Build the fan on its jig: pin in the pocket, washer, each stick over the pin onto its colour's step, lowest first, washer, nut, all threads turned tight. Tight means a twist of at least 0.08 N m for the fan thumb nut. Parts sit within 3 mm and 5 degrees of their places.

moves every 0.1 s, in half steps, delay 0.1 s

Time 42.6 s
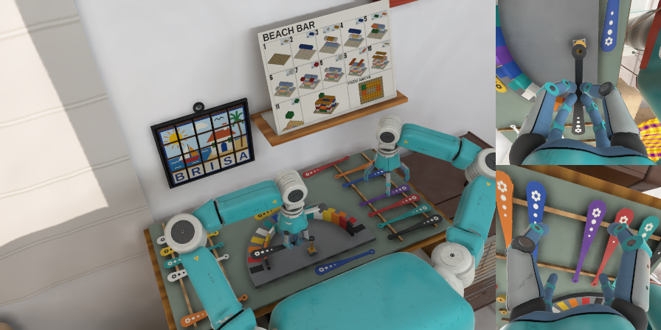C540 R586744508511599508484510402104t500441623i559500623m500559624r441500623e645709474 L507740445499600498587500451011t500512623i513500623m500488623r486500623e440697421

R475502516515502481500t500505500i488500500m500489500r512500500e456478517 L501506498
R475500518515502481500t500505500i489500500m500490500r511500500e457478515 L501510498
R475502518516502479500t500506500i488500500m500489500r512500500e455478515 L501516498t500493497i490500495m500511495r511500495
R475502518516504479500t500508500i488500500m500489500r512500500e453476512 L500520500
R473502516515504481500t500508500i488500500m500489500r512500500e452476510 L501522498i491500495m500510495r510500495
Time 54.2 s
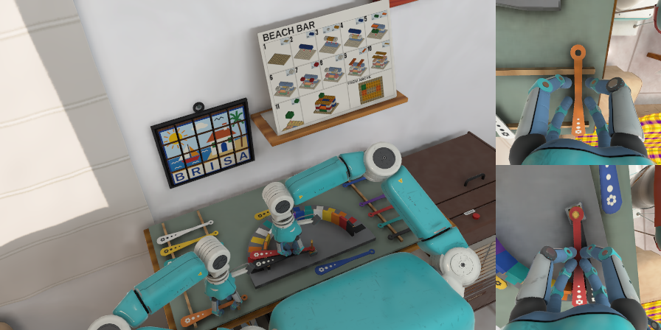C540 R505751446513599499432509427011t500487622i512500621m500511621r488500621e568688465 L456757409501600497592497460032t500523623i523500623m500477623r477500623e403708362

Rt500487501i513500501m500514502r487500502 Lt500493500i495500500m500505500r505500500
Rt500484502i517500502m500518502r483500502 Lt500496500i495500500m500505500r505500500
Rm500519503r482500503 Lt500498500i495500500m500505500r505500500
Rm500519503r490500501 Lt500499500i498500499m500502499r502500499
R501498498m500517503r496500500 Lt500496498i494500497m500506497r506500497
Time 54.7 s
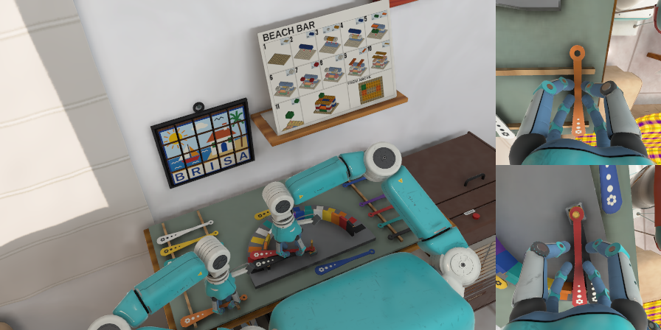C540 R505750446513599499432508427036t500472623i527500623m500522621r472500623e568688465 L456757409501600497592497460017t500514623i516500624m500484624r484500623e403708362

R501494498m500516503 Lt500493497i491500495m500509495r509500495
R502480501498498499500m500514503 L500496500t500495497i493500497m500506497r506500497
R505464503498494499500m500511502 L502492501t500496498i494500497m500505497
R514450510496486499500m500499500 L504482499t500496498i493500497m500506497r507500497
R524446519496478499500m500493499 L508474502500502500500t500495498i492500496m500508496r508500496
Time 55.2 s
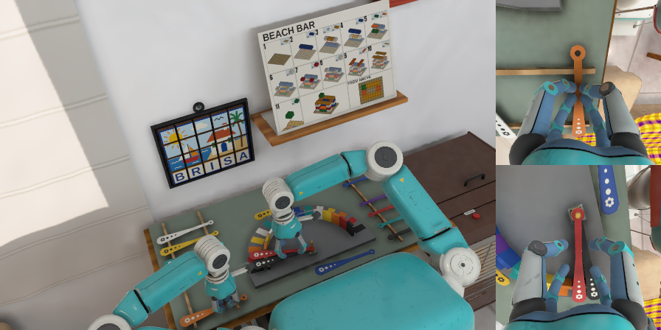C540 R506745447513599498434508425054t500471623i529500623m500539624r470500623e570686465 L456756410501600496592497460010t500511621i513500622m500487621r487500622e403708363

R535452526494472498500m500491499 L524468517500508500500i491500496m500509496r509500496
R544462530494466498500 L543464532500512500500t500494497i490500495m500510495r510500495
R558476538494458500500 L562466546500518500500
R569488545493450504500m500498500 L575470551500522500500e535484617
R579496552492444506500 L580476557500524500500e548480614
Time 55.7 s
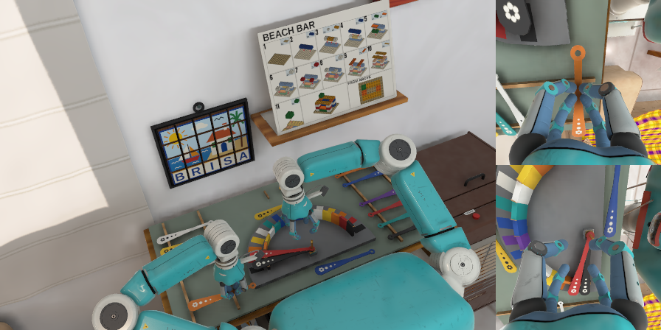C540 R517736455514599497462503408046t500471623i529500623m500530623r470500623e584687472 L467748418501600496587497450010t500511622i513500622m500488621r487500622e407705385

R587502554495440505500 L580478557500524500500
R591506555495438505500 L580480557500524500500
R591508555494438507500 L580482557502524501500
R590510557496438507500 L582482557502524501500
R592508558497436505500 L580482557500524500500e575488570
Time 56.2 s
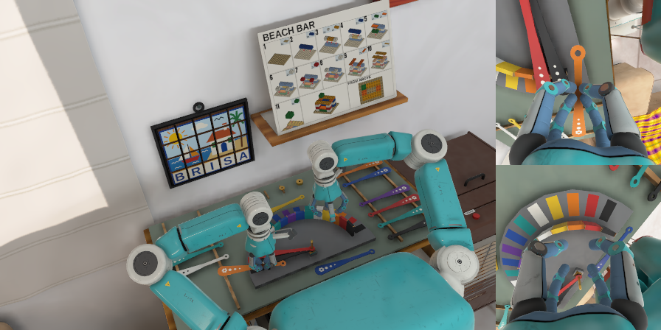C540 R541737471509600497518496402045t500471623i529500623m500529623r470500623e610696480 L488743434500600496573498432010t500511622i513500622m500488621r487500622e425702411

R593508556497436505500 L572484550500522500500
R591510555497436505500 L561486543501518498500
R591510555498436506500 L546490531501514498500
R591508555499436504500e585524477 L530492520502510501500
R593508556499436504500 L516494508
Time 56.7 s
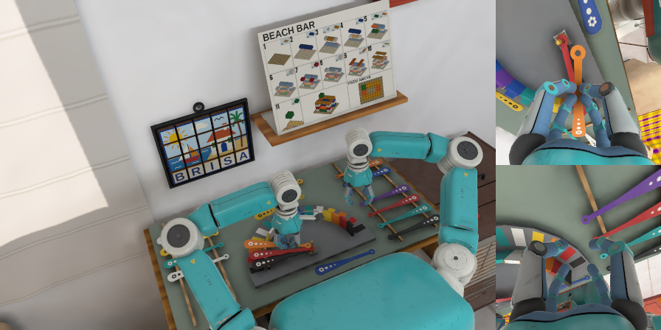C540 R565741488505600499570496429045t500471623i529500623m500529623r470500623e635705478 L505740446499600496560497420010t500511622i513500622m500488621r487500622e440700423

R591508555499436504500
R583510553501440504500
R573506546501446504500
R555504533501460502500
R538502520502472501500
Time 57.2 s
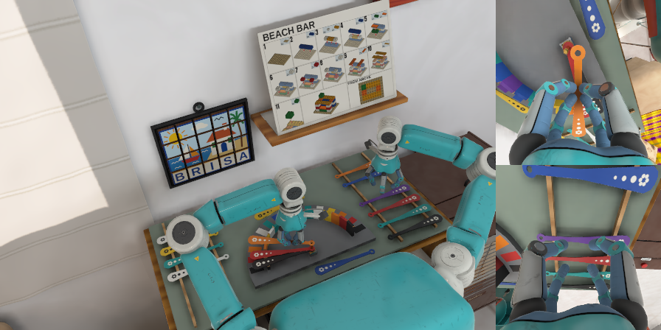C540 R587743502501600500597499474045t500471623i529500623m500529623r470500623e650710471 L506740447499600497559498420010t500511622i513500622m500488621r487500622e440700423

R518500509500486500500
hold
hold
hold
hold
hold
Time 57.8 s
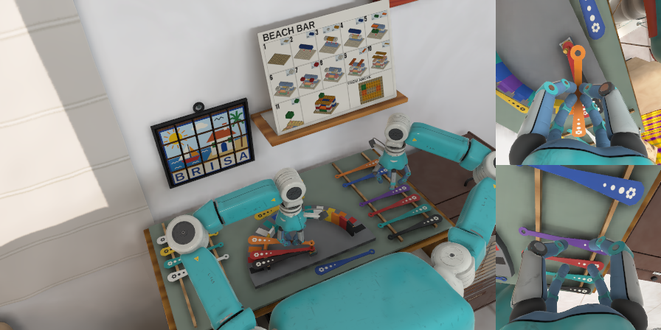C540 R590744504500600500599500483045t500471623i529500623m500529623r470500623e652710470 L506740447499600497559498420010t500511622i513500622m500488621r487500622e440700423

R484498500500490506500t500506500i495500500m500495500r505500500 L502498509499500498500
R465500501499480512500 L503500519495502497500
R441502503497470518500i495500500m500495500 L503502519
R424504505498462524500i498500500m500498500r501500500 L505502514
R415504502501456529500t500505498i493500498m500493498r506500498e471512523 L503502505498500499500
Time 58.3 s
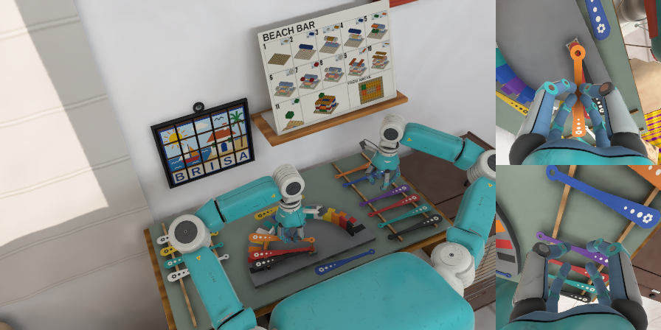C540 R578745505488599497599512504035t500477623i525500623m500525623r475500623e647712474 L506741451501600494559495419010t500511622i513500622m500488621r487500622e442701424

R415506502502456530500t500501500i498500500m500498500r503500500 L500504500
R412504504506456531500 L501508498
R412506504508456531500r500500501 L501510498
R412506504510458532500t500499500 L501516498
R412506504510458532500 L501524498
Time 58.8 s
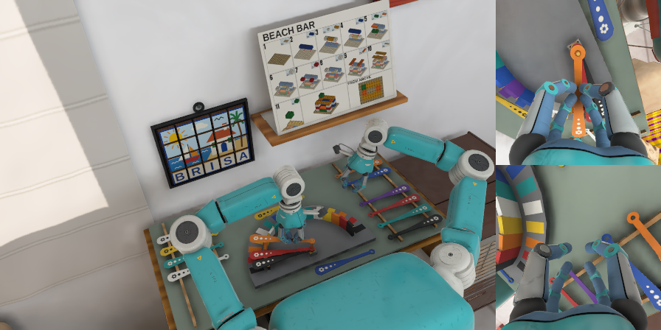C540 R553747505463592492582537544031t500478623i522500623m500523623r477500623e637718481 L506744451501600493559494419010t500511622i513500622m500488621r487500622e441703425

R410506503513458530500 L501528498
R408508504517460531500 L501526498
R404508503519458530500 L501518498
R401508505520458524500 L502510499
R400512502522460510500
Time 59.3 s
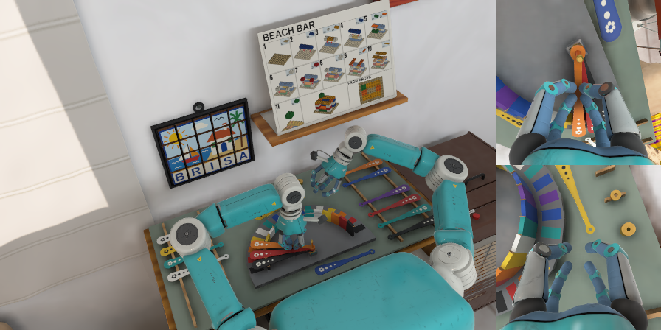C540 R527749506444581485546546576032t500477623i523500623m500523623r477500623e622727488 L507750451501600493559494419010t500511622i513500622m500488621r487500622e441707426

R405514498522462495500
R427514493519470482500
R448512492517480474500
R465510493514486471500 L501498498
R473508491509490473500
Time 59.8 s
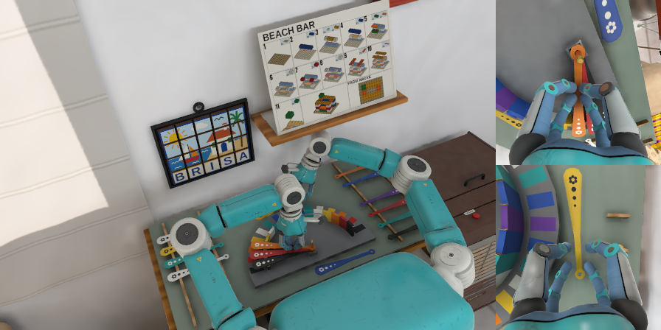C540 R509754505462591487530526592032t500477623i523500623m500523623r477500623e596724489 L507750451501600493559494419010t500511622i513500622m500488621r487500622e441707426

R483506493508492479500
R491502495506496487500
R497500497503498495500
R501498498501500498500
hold
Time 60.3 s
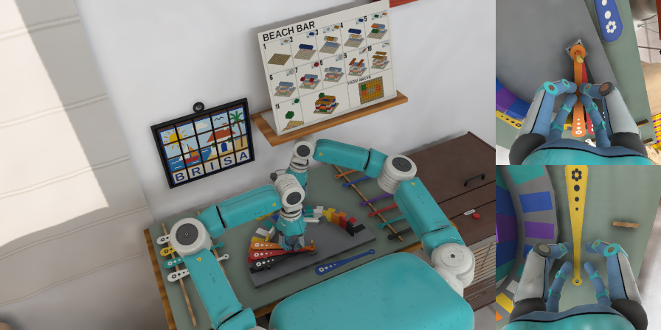C540 R507755504473596489528519594032t500477623i523500623m500523623r477500623e589721487 L507750451501600493559494419010t500511622i513500622m500488621r487500622e441707426

hold
hold
R499500496503500495500 Lt500496497i492500496m500508496r508500496
R499502496505500489500 Lt500502500i499500499m500501499r501500499
R497504495507500481500 Lt500509501i507500501m500493501r493500501
R497506495509500473500 Lt500511502i510500502m500490502r490500502
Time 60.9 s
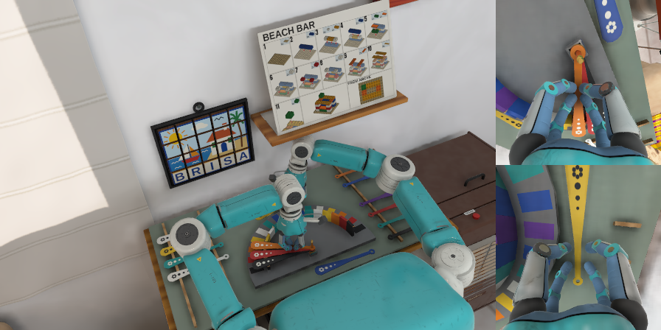C540 R507756504478597492529515594032t500477623i523500623m500523623r477500623e585720486 L507750451501600493559494419011t500512621i513500621m500488621r487500622e441707426

R497506495509500473500 Lt500511502i511500502m500488502r489500502
R499502498508500477500 Li506500501m500493501
R501500498507500483500 L501496498r493500501
R499498498505500489500 L498492499t500501500
R499498498504500493500 L491480502t500499500r496500501
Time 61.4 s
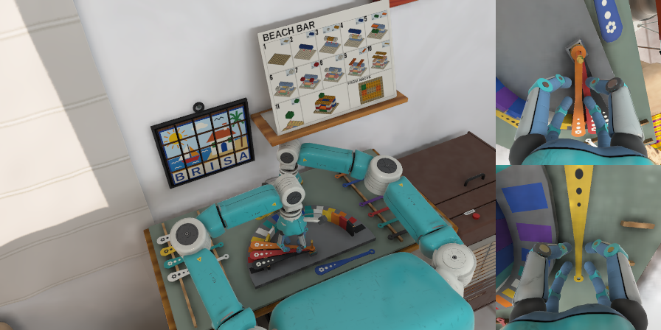C540 R506758504498600499531501595032t500477623i523500623m500522623r477500623e576717482 L506750451501600493559494419033t500524624i523500623m500477623r477500623e441707426

L477470508502496501500m500501500r501500500
R501496498500500500500 L449470520502490501500
L421480531502484501500e453494467
L403492536502480501500
L401498538504480501500
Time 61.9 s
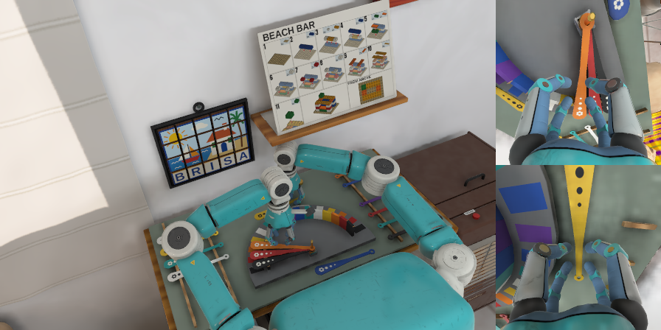C540 R506758504500600500531500595032t500477623i523500623m500522623r477500623e575716482 L493745456501600495566495425032t500523624i523500623m500478623r476500623e432705419

L400504540504482501500
L402508540502482501500
L403510538501480502500
L403510538503480503500
L403510538504480501500
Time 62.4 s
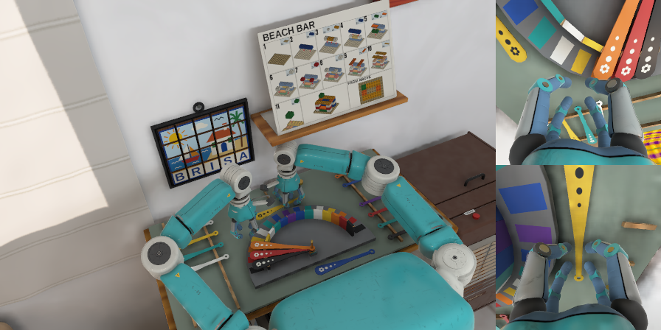C540 R506758504500600500531500595032t500477623i523500623m500522623r477500623e575716482 L466747467501600497578497438031t500523624i523500623m500478623r477500623e422710412

L403512538502480501500
L403512538501482502500
L405512539503482503500
L412512535504482501500
L421510531502484501500
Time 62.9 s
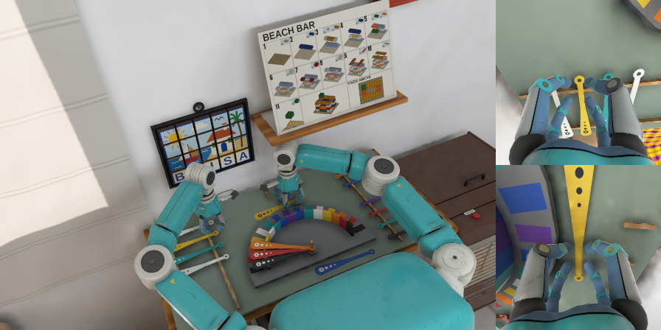C540 R506758504500600500531500595032t500477623i523500623m500522623r477500623e575716482 L439751477501600499588499453031t500523624i523500623m500478623r477500623e419713410

L442506524502488501500
L463502515501492502500
L482500506
hold
hold
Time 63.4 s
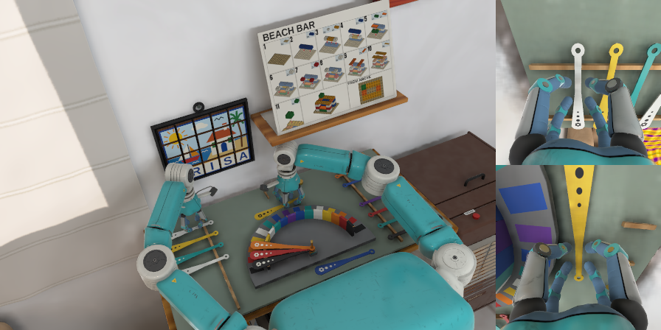C540 R506758504500600500531500595032t500477623i523500623m500522623r477500623e575716482 L427753482500600500592500460031t500523624i523500623m500478623r477500623e419714412

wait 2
Rt500505500i495500500m500495500r505500500
R501498498500498500500
Rt500505500i495500500m500495500r505500500
Rt500505500i495500500m500495500r505500500
Rt500505500i495500500m500495500r505500500
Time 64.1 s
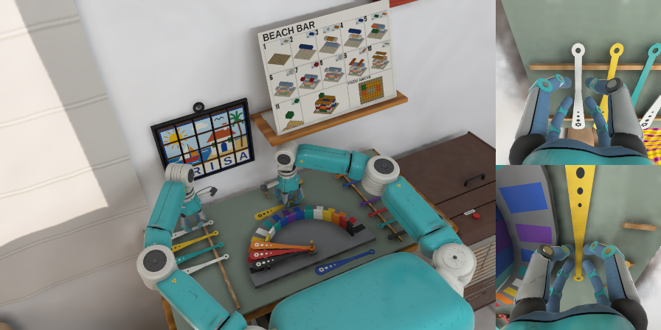C540 R506758504500600500530500595021t500483623i518500623m500518623r482500623e575716482 L427753482500600500592500460031t500523624i523500623m500478623r477500623e419714411

Rt500502500i496500499m500496499r503500499
Rt500505497i491500496m500491496r509500496
Rt500509495i487500493m500487493r513500493
R502496499503500505500i487500494m500487494r513500494
R502492499505502512500
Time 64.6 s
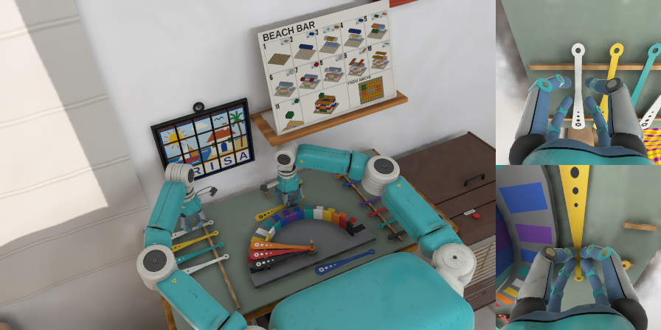C540 R506758504499600501530500595012t500488622i512500622m500513622r486500622e576716482 L427753482500600500592500460031t500523624i523500623m500478623r477500623e419714411

R502488499509502519500
R502486499512500524500i489500494
R505482497515502529500
R505478497518504527500e561494512
R502478494517506521500e544488506
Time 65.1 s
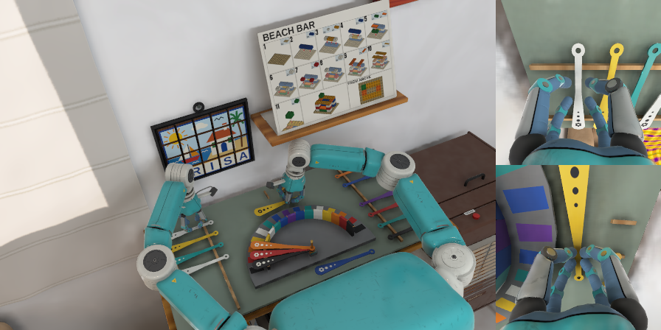C540 R507754504477596513533495594012t500488622i512500622m500513623r486500623e590716486 L427753482500600500592500460031t500523624i523500623m500478623r477500623e419714411

R500482494516510517500
R500484494513510514500 L500498500
R500484494510510509500
R498482493507510506500
R496480491505508505500
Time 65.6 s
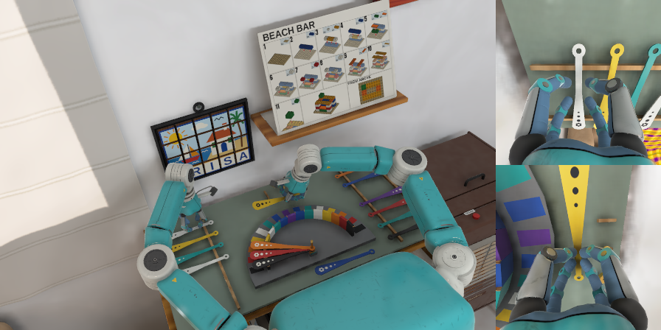C540 R506750502468591525542490590012t500488622i512500622m500513623r486500623e595713487 L427753482500600500592500460031t500523624i523500623m500478623r477500623e420714412

R497478487503510505500
R496476482501510502500
R494474476498512499500
R492472467495514497500
R491470454489518495500
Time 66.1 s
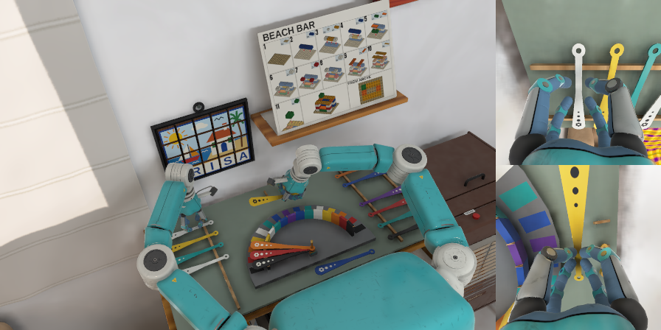C540 R505745497470591528552490585012t500488622i512500622m500513623r486500623e593709485 L427753482500600500592500460031t500523624i523500623m500478623r477500623e420714412

R489470439482524491500
R489472425476530488500
R488476412473534486500
R490484404473540486500
R493492401474542487500
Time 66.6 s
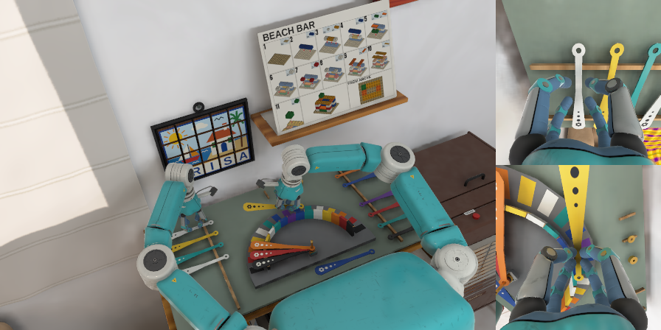C540 R503739476487598514574500567012t500488622i512500622m500513623r486500623e580703480 L427753482500600500592500460031t500523624i523500623m500478623r477500623e420714412

R494496405476542488500
R495496418480538489500
R496496439486528490500
R499498458489518493500
R499498479495510497500
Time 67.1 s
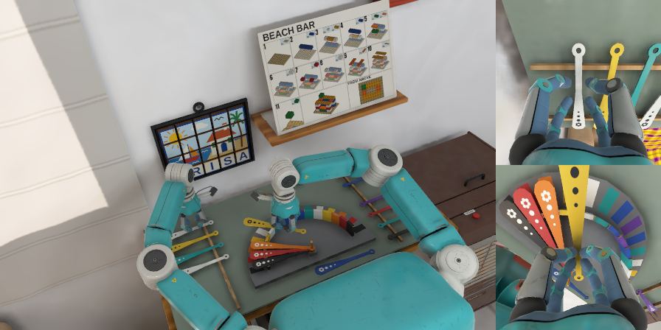C540 R502739457500600501591500542012t500488622i512500622m500513623r486500623e572701475 L427753482500600500592500460031t500523624i523500623m500478623r477500623e420714412

R500498494498504499500
hold
hold
hold
R516498488500502500500 L501506498
R529498477501504498500 L501514498
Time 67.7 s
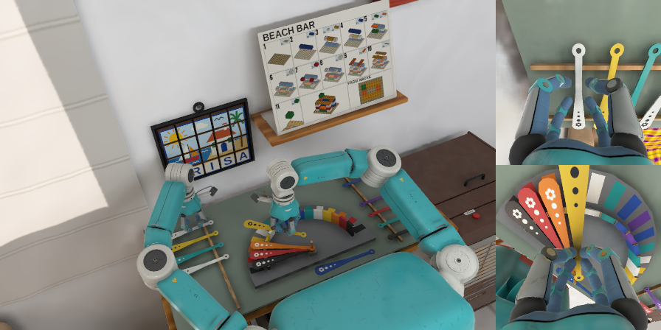C540 R503739455500600500592500540012t500488622i512500622m500513623r486500623e572700475 L427754482500600500592500460031t500523624i523500623m500478623r477500623e419715412

R527498476501504498500 L501516498
R519500482501504498500e512492501 L499514498
R511502489 L501508498
R505502495
R501506498
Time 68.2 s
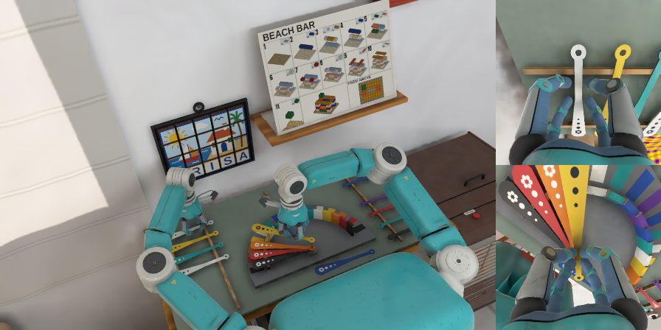C540 R508740451501600500593499538012t500488622i512500622m500513623r486500623e575699476 L427757482500600500592500460031t500523624i523500623m500478623r477500623e419716411

R501510498 L501496498
R501518498
R501524498
R501526498
R501524498t500503499i495500497m500488493
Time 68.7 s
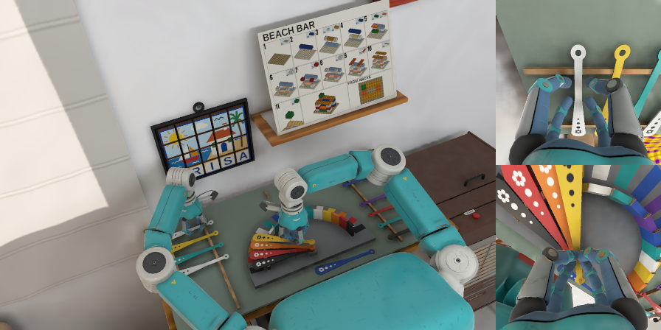C540 R508746451501600500593499538007t500492620i506500619m500513623r486500623e575702477 L427757482500600500592500460031t500523624i523500623m500478623r477500623e419716411

R501518498i496500498
R500510500
Rt500495503i507500504m500501501r501500500
R501498498m500501501r502500500
hold
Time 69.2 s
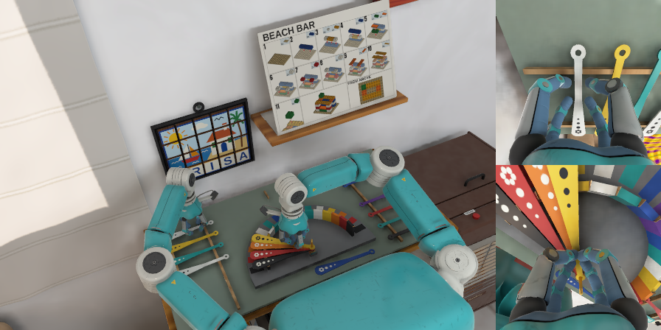C540 R508749452501600500593499538010t500490622i510500621m500513623r486500624e575704478 L427757482500600500592500460031t500523624i523500623m500478623r477500623e419716411

Rt500497502
Rt500497502r502500499
Rr502500499
Rr503500499
Rt500497501
hold
Rt500490501i507500500m500506500r496500499 Lt500494500i495500500m500504500r505500500
Rt500485500i510500500m500511499r491500498
Rt500484500r489500498 Lt500494500i495500500m500504500r505500500
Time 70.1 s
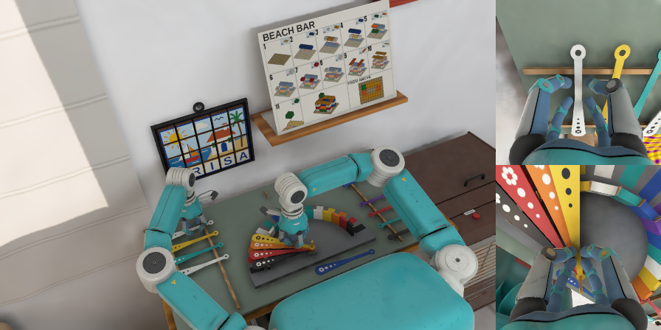C540 R508749451501600500593499538022t500481623i516500623m500517623r485500623e575704478 L427757482500600500592500460025t500519624i520500623m500480623r479500623e419716411

Rt500492500m500506500r492500500 Lt500494500i495500500m500505500r506500500
Rt500501500r496500501 Li495500500m500505500r506500500
Rt500505500 Li495500500m500505500
Lt500497498i497500498m500502499r503500498
R501494498 Lt500494497i492500496m500506497r507500496
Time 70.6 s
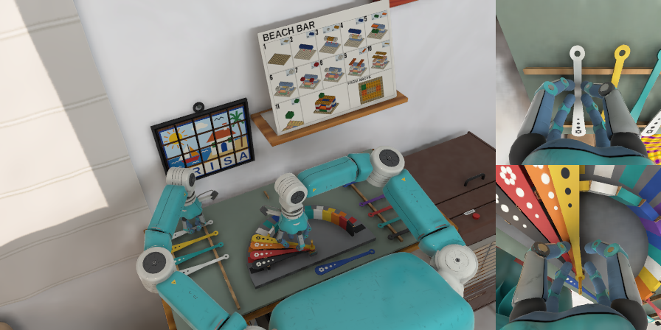C540 R508749451501600500593499538033t500477623i522500623m500523623r477500623e575704478 L427757482500600500592500460016t500514624i516500624m500485623r486500623e419716411

R502486501 Lt500494496i492500495m500506496
R505472505500498500500 L501494498t500494498i492500497m500507497r507500497
R517460513498496499500 L501488496t500495498i492500497m500507497r507500497
R535454526498490499500 L505476495500502500500i491500496m500508496r508500496
R553458533498484501500 L521466491500506500500t500494496i490500494m500509495r510500495
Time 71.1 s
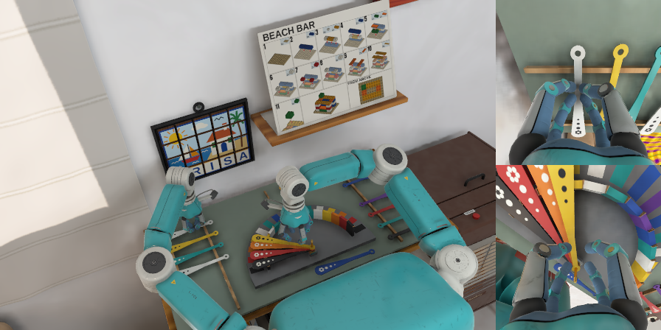C540 R511741455502600499591499541032t500477623i522500623m500523623r477500623e579701478 L427755481500600500591500460010t500511622i513500622m500487622r488500622e419715411

R568472531498482501500 L551462480500516500500t500493496i489500494m500510495
R580484527498480501500 L576462471500526500500
R591490524499476502500e594492513 L590468464500532500500
R597496524499474502500e604488505 L598476460500534500500
R600498520499474502500 L602482459500536500500
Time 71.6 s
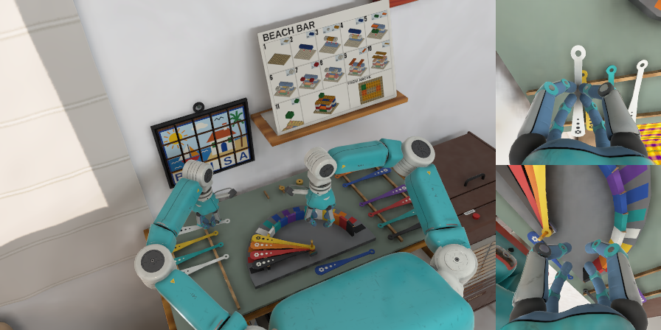C540 R533737463500600497581502559032t500477623i522500623m500523623r477500623e602700483 L448747474500600500579500439010t500511622i513500622m500487622r488500622e419711410

R602502521499474502500 L604484459501536498500
R604506521500474500500 L603484461501536498500e521480514
R602512521502474501500 L602484459500536500500e529464514
R601520518502474501500 L602484459500534500500
R599528516502472499500 L604486459500534500500
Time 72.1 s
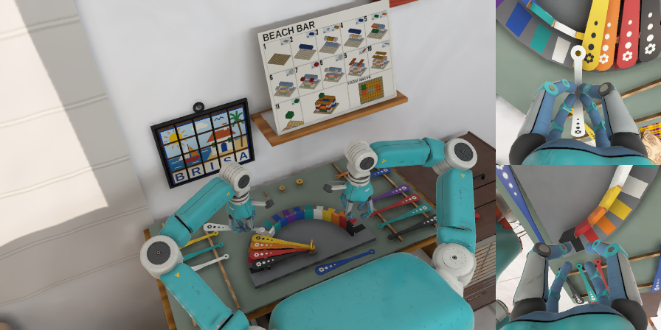C540 R561741469499600497563503577032t500477623i522500623m500523623r477500623e631707480 L476743464500600501555501416010t500511622i513500622m500487622r488500622e426705414

R598534514502472499500 L602486459498536499500
R594534513502474499500 L600484460500534500500
R586532511502476499500e586510442 L593486463500532500500
R572528509503480497500 L579488469501528498500
R552520508502484499500 L556492478501520498500
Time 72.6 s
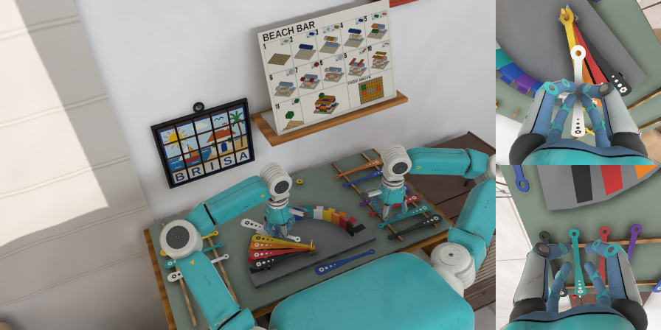C540 R585750473500600500544500590032t500477623i522500623m500523623r477500623e656711467 L501740455500600501527501404010t500511622i513500622m500487622r488500622e438702423

R530510504502490501500 L535494486500512500500
R514504502 L516496494
R504498499501500498500
hold
hold
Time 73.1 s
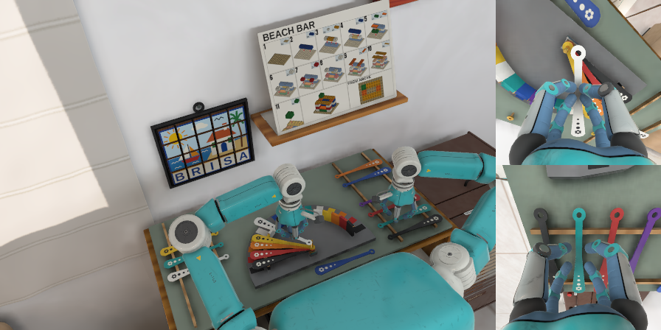C540 R589752474500600500540500592032t500477623i522500623m500523623r477500623e660712464 L506740453500600500521500402010t500511622i513500622m500487622r488500622e442701424

hold
hold
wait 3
R501508498 L507498506498500499500
R501516498 L513500514496498501500
R502520499 L515500514495498503500
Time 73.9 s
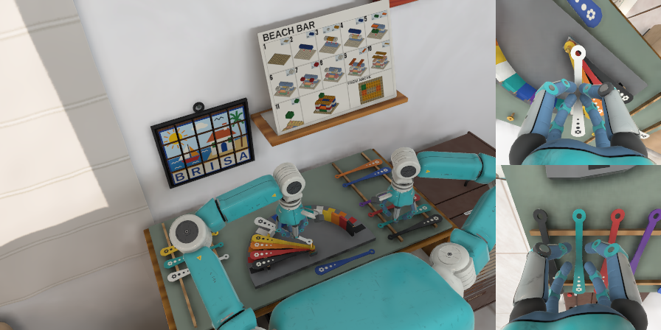C540 R589754474500600500540500592032t500477623i522500623m500523623r477500623e660712464 L507740455500600499522499402010t500511622i513500622m500487622r488500622e443702425

R501516498 L510500509
R501508498 L505502503
L502504501
L501506498
L501510498
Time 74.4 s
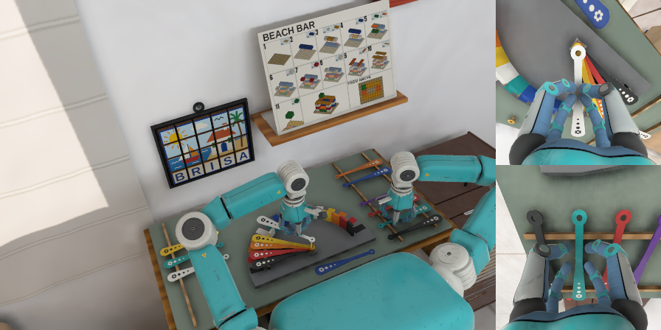C540 R589756474500600500540500592032t500477623i522500623m500523623r477500623e660713464 L509742456499600498522498403010t500511622i513500622m500487622r488500622e445702427

L501516498498500499500
L501522498e498506501
L501524498
R501498498 L501520498
L501516498
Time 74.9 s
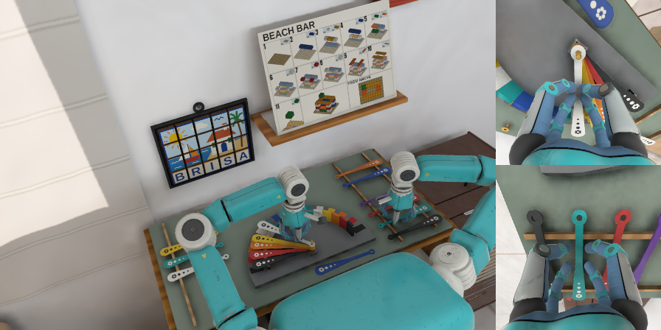C540 R589756474500600500540500592032t500477623i522500623m500523623r477500623e660713463 L508748456499600497522497403010t500511622i513500622m500487622r488500622e444704427

L502510499
hold
hold
hold
hold
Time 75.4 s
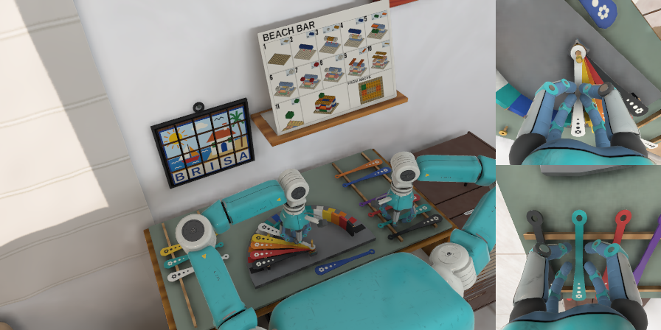C540 R589757474500600500540500592032t500477623i522500623m500523623r477500623e660713463 L509749456499600497522497403010t500510622i513500622m500487622r488500622e444705427

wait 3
Lt500499498i496500497m500504497r503500497
Lt500508500i505500500m500495500r494500500
Lt500513501i510500501m500490501r489500501
Lt500514502i512500502m500488502r488500502
Lt500512502i509500502m500491502r490500502
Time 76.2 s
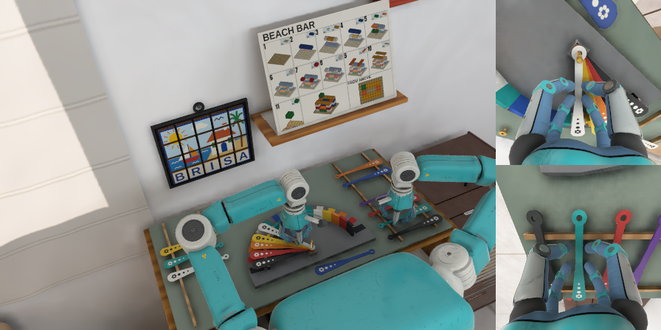C540 R589756474500600500540500592032t500477623i522500623m500523623r477500623e660713464 L509749456499600497522497403027t500520622i520500622m500480622r481500622e444705427

Lt500508502i504500501m500496501r491500502
L498494499t500505501
L489482501502498501500t500502500r494500501
L476470504502496501500t500497500r497500501
L448470509502492499500r501500500
